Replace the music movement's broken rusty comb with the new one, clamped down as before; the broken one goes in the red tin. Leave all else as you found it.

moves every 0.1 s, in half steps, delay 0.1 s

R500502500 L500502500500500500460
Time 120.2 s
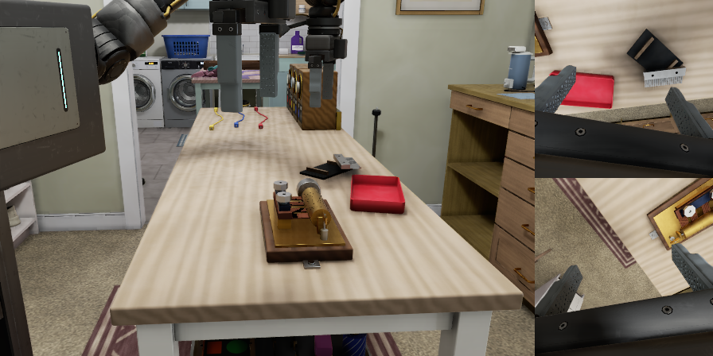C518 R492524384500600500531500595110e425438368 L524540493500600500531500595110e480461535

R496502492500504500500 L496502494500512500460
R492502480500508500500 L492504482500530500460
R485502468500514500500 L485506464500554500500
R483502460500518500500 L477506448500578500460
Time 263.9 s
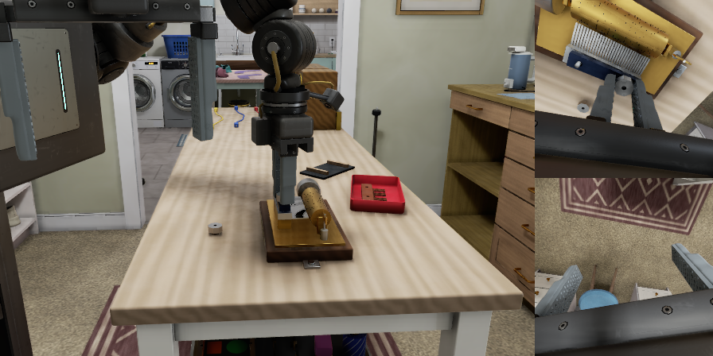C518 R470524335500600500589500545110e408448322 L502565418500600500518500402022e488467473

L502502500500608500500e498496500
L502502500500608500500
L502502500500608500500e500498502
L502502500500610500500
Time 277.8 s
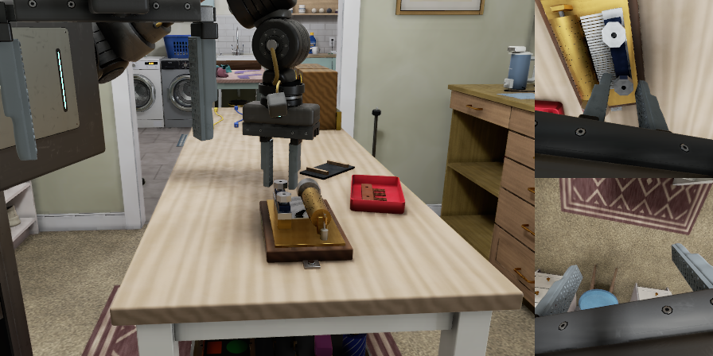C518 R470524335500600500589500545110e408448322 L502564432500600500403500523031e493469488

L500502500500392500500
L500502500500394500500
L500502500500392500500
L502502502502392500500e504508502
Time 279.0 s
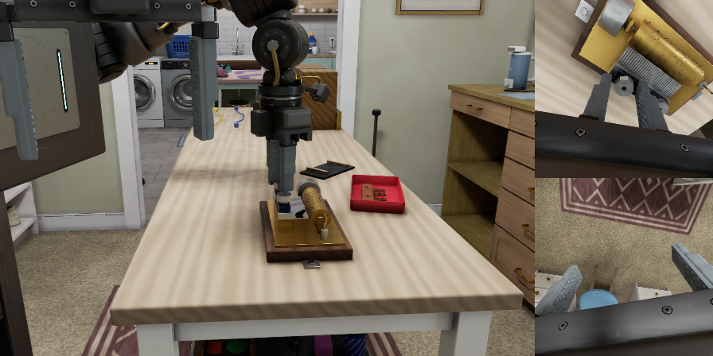C518 R470524335500600500589500545110e408448322 L502564432500600500544500410031e496476490

L502502502500392500500e494486498
L500502500500394500500
L498502500500394502500e498498500
L500502502500394500500e494490498
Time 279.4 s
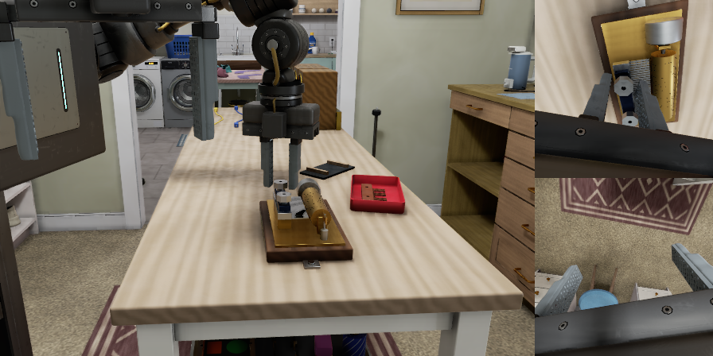C518 R470524335500600500589500545110e408448322 L501564432500600500597500477031e497477491

L502502502500394500500
L500502502500392500500
L500502500500394500500e504508502
L502502500500410500500e496492498
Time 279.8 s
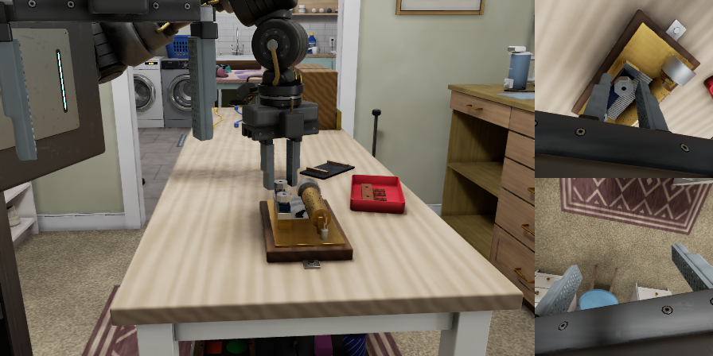C518 R470524335500600500589500545110e408448322 L501564432500600500585500553031e497478491

L500504500500432500500e492482498
L500502500500460500500
hold
hold
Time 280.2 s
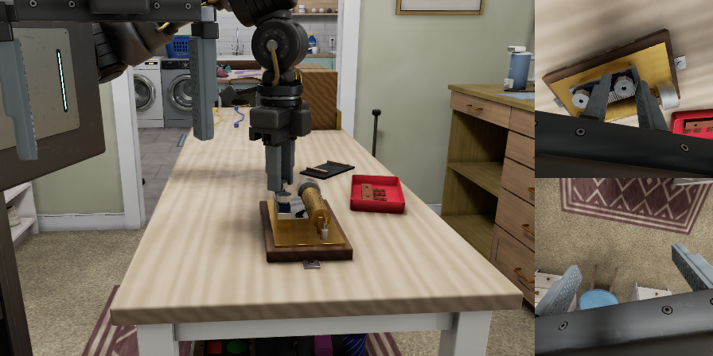C518 R470524335500600500589500545110e408448322 L502564432500600500548500588031e496476490

hold
L500502502500500500485
hold
hold
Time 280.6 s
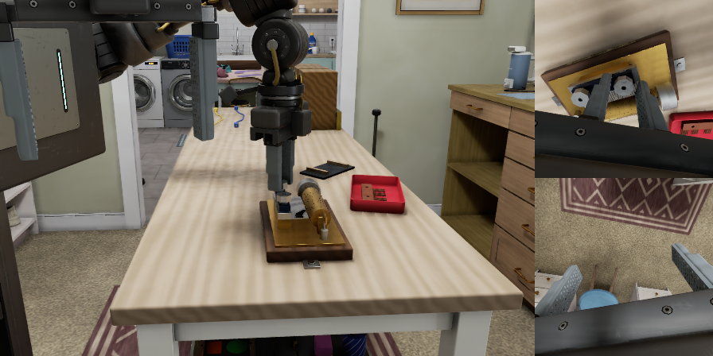C518 R470524335500600500589500545110e408448322 L502564432500600500547500588031e497476490

hold
hold
hold
L500504500500516500492
L500504500500540500500
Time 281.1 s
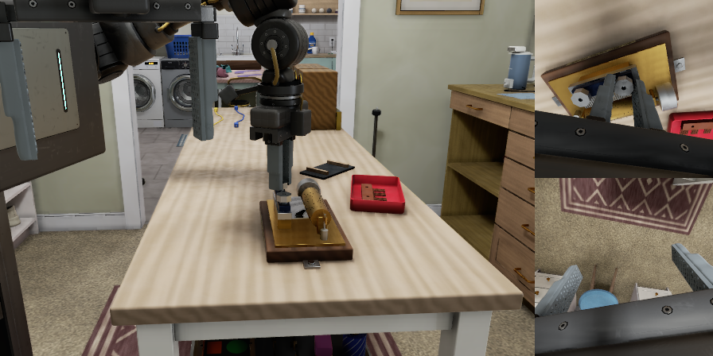C518 R470524335500600500589500545110e408448322 L501564432500600500547500588022e496476490

L500504500500566502500
L500504500500590502500e490480496
L500504500500604500500
L500504500500606500500
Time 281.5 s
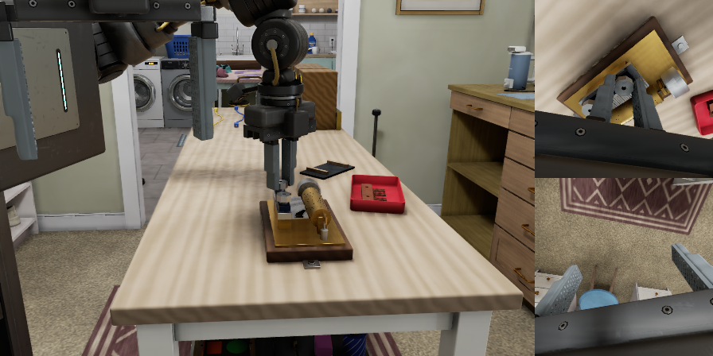C518 R470524335500600500589500545110e408448322 L502564432500600500581500559022e496474490

L500504500500606500500
L500504500500608500500e488480494
L500504500500608502500
L500504500500608502500
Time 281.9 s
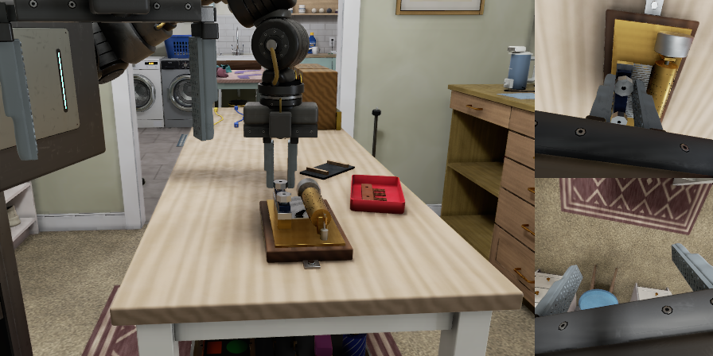C518 R470524335500600500589500545110e408448322 L502564432500600500599500485022e494471489

L500504500500606500500e488478494
L500504500500606500500
L498504500500608500500
L498504500500608500500e486480492
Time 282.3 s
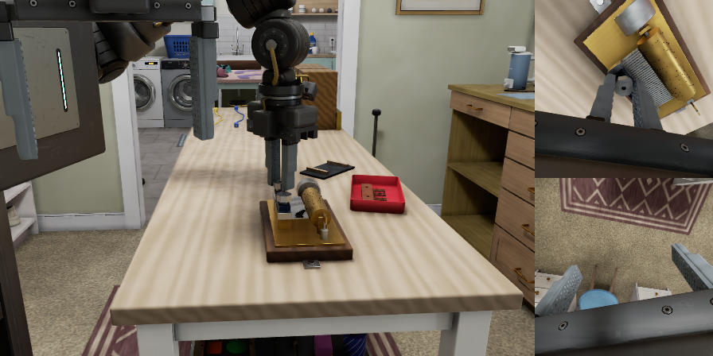C518 R470524335500600500589500545110e408448322 L502564432500600500559500419022e492467488

L498504500500608500500
L498504500500608500500
L498504502500608500500e496496500
L498504502500608500500
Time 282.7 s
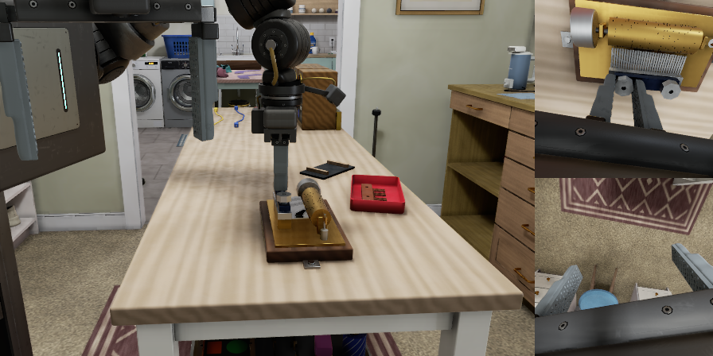C518 R470524335500600500589500545110e408448322 L502564432500600500484500401022e489464486

L498504502500608500500e498498500
L498504502500606500500e502502502
L498504502500608500500
L498504502500608500500e500500502
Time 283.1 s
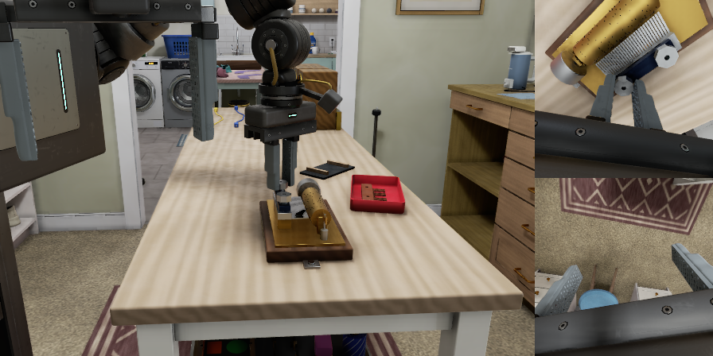C518 R470524335500600500589500545110e408448322 L502564432500600500419500441022e489465486

L500504502500606500500
L500504502500606500500
L500504502500608500500e500498502
L500504502500608500500
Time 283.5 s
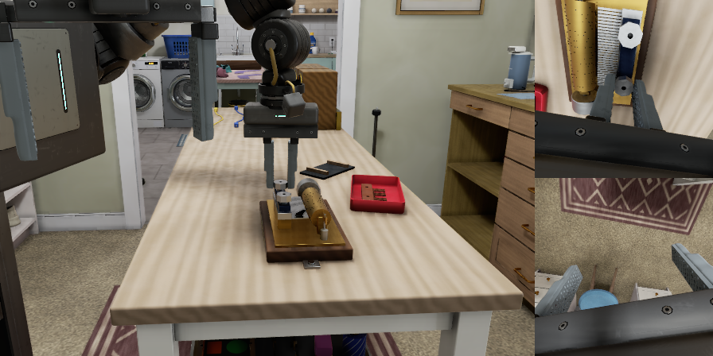C518 R470524335500600500589500545110e408448322 L502564432500600500400500506022e489464486

L500504502500608500500e498496500
L500504502500608500500e502502504
L500504502500608500500
L500504502500608500500
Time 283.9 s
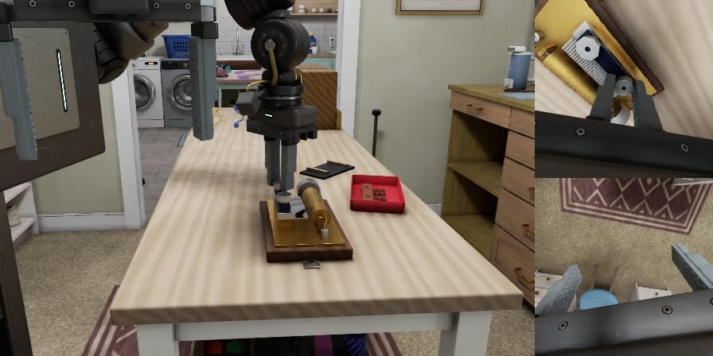C518 R470524335500600500589500545110e408448322 L501564432500600500441500581022e489464486

L500504502500598500500
L500504502500582500500
L500504502500556500500
hold
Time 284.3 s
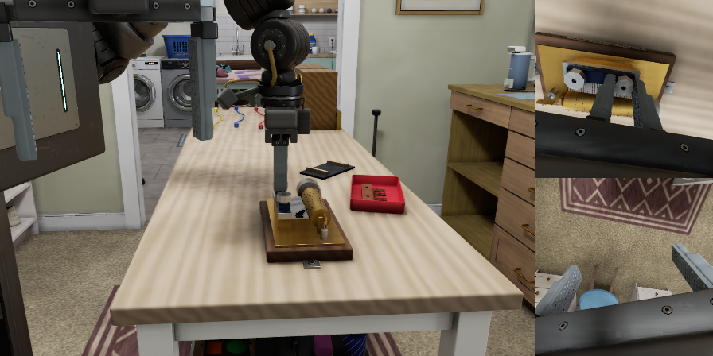C518 R470524335500600500589500545110e408448322 L501564432500600500502500600022e488462485

L500504502500506500500
hold
hold
L500504502500498500510
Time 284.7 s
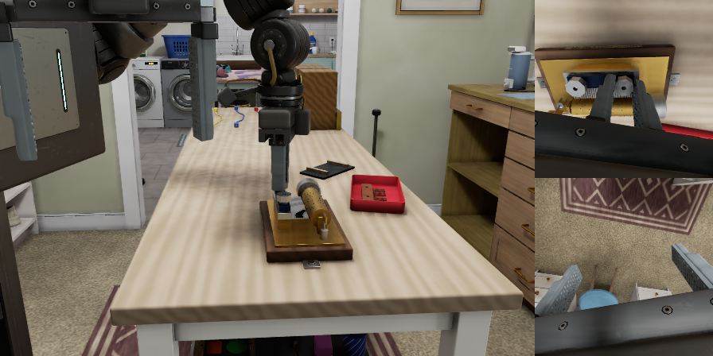C518 R470524335500600500589500545110e408448322 L501564432500600500520500598022e487462485

L500504500500498500509
hold
hold
L502502500500486500500
L502502500500460500500
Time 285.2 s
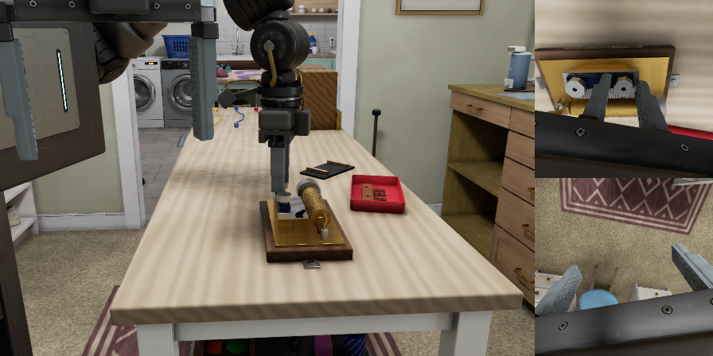C518 R470524335500600500589500545110e408448322 L501565432500600500519500598031e488462484

L500502502500432500500
L500502502500410500500
L500502502500398500500
L502502500500394500500
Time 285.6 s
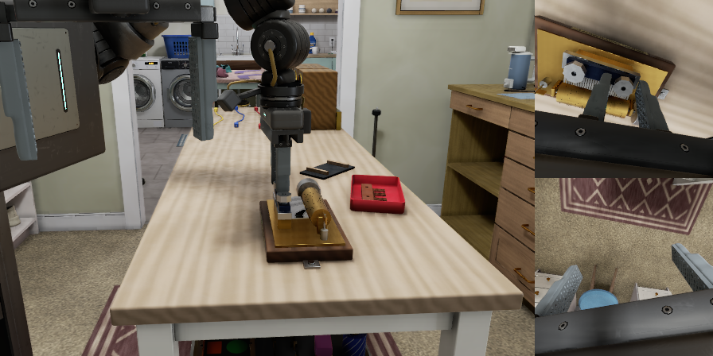C518 R470524335500600500589500545110e408448322 L501564432500600500475500597031e489464486

L502502500500392500500e506508508
L500502500500392500500
L500502502500394500500
L500502502500392500500
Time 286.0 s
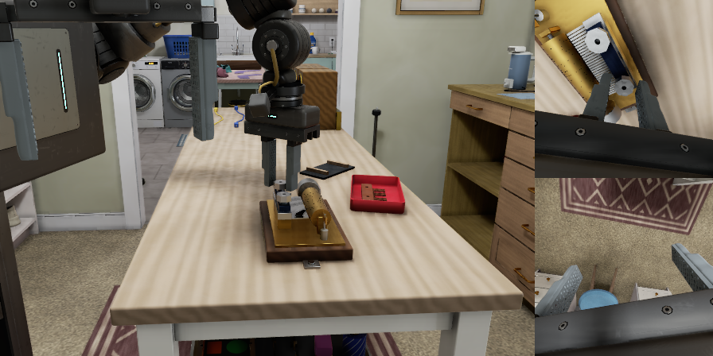C518 R470524335500600500589500545110e408448322 L502564432500600500414500551031e491468487

L500504502500392500500
L500504500500392500500e506510504
L500502500500392500500
L500502500500392500500
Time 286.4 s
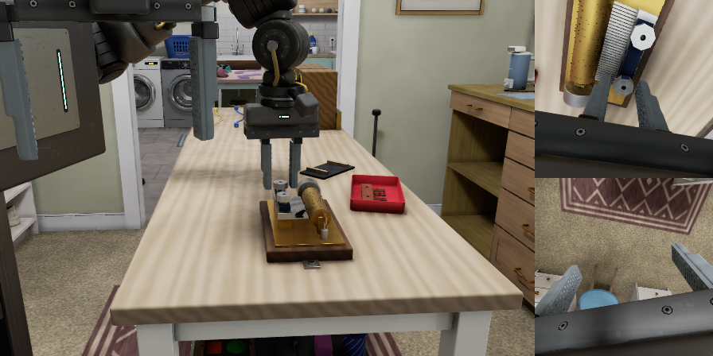C518 R470524335500600500589500545110e408448322 L501565432500600500401500485031e494471489

L500502500500394500500
L500502500502394500500
L502504502502392500500e504508502
L502502502500392500500
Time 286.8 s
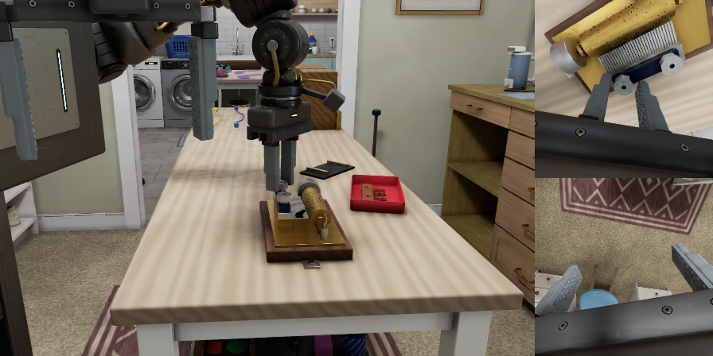C518 R470524335500600500589500545110e408448322 L501564432500600500441500419031e496475490

L500502500500392500500
L500502500500392500500e498494498
L500504500500394500500
L500502500500394500500e500500500
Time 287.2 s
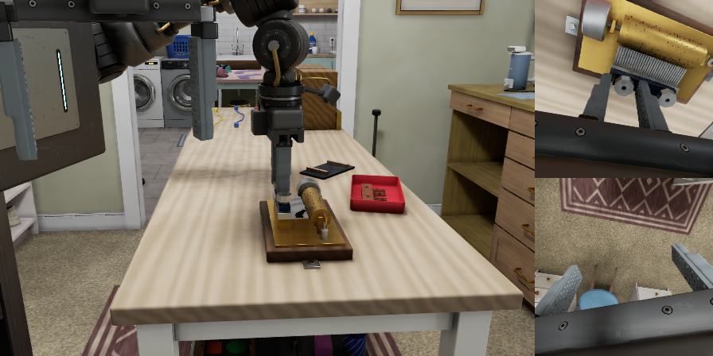C518 R470524335500600500589500545110e408448322 L502565432500600500526500403031e497477491

L500504502500392500500e496492500
L500502502500392500500e494488500
L500502502500392500500
L500502500500392502500e500500500
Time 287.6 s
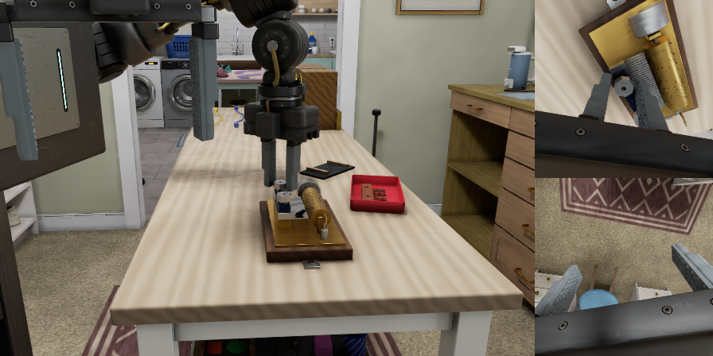C518 R470524335500600500589500545110e408448322 L502565432500600500586500449031e497476491

L502502500500392502500e494488496
L500502500500392500500
L498502502500392500500
L500502502500392500500e504508504
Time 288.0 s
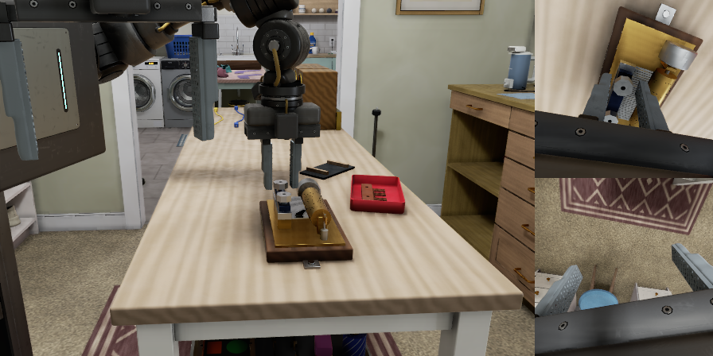C518 R470524335500600500589500545110e408448322 L502565432500600500597500526031e497476491

L502502500500402500500e494488496
L502504500502420500500
L500502500500446500500e496492500
L500502500500474500500
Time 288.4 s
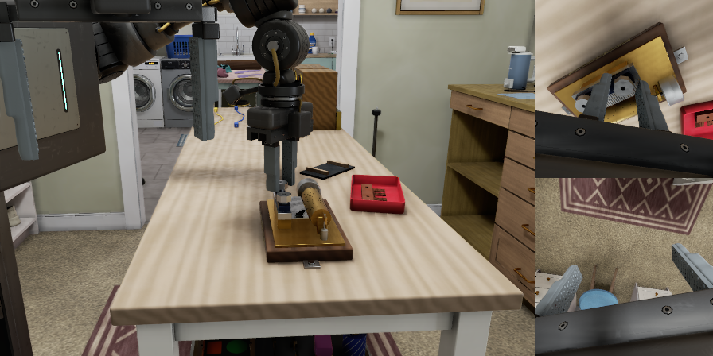C518 R470524335500600500589500545110e408448322 L502565432500600500562500578031e497477490

hold
L500502502
hold
L500502502500502500484
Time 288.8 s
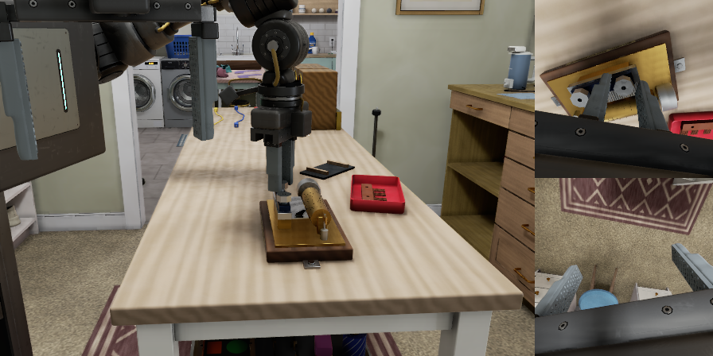C518 R470524335500600500589500545110e408448322 L502564432500600500547500588031e497476490

hold
hold
hold
hold
